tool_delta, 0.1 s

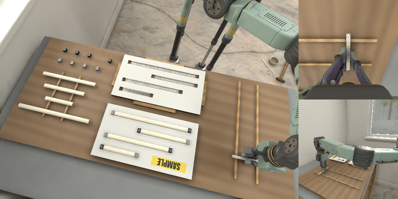R 394 692 43, 0 100 0, -22 0 -97, 9. Base. Camera 737, 3 93 37, 100 -3 0

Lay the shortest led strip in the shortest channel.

R487495477500500500497 B500500500
